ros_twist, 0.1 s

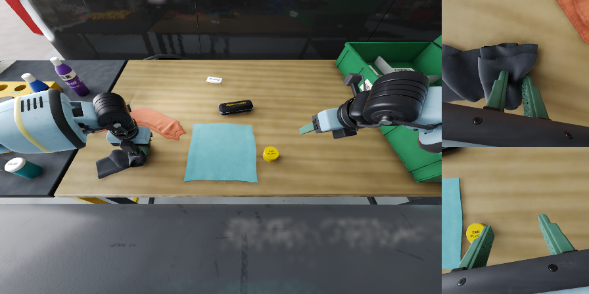R 468 -287 139, 42 7 -91, 18 -98 1, 65. L 454 287 28, 5 10 -99, 4 -99 -9, 21. Base. Head 0 58. Camera 163 0 518, 53 0 -85, 0 -100 0

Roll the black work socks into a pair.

right_twist: {linear: {x: 0.000, y: 0.000, z: 0.000}, angular: {x: 0.00, y: 0.00, z: 0.00}}
right_gripper: {position: 0.065}
left_twist: {linear: {x: -0.002, y: 0.018, z: 0.032}, angular: {x: -0.51, y: -0.04, z: 0.09}}
left_gripper: {position: 0.018}
cmd_vel: {linear: {x: 0.000, y: 0.000}, angular: {z: 0.00}}
head: {pan: 0.00, tilt: 0.00}
